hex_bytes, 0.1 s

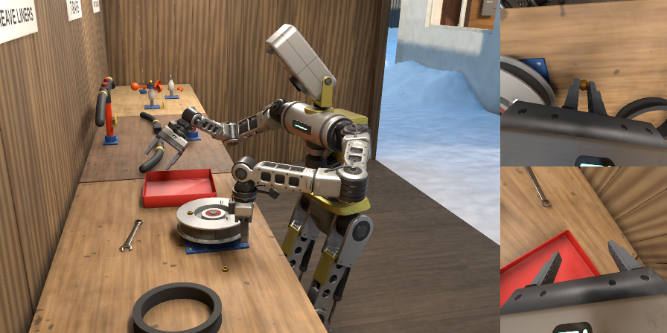R -349 583 1722, -60 71 -37, -80 -54 26, 88. L -13 656 1238, 0 100 1, -6 1 -100, 16. Base. Camera 753, 0 33 94, 100 0 0

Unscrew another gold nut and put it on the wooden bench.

8008008008008008003338028008FE800803813ED3800800800
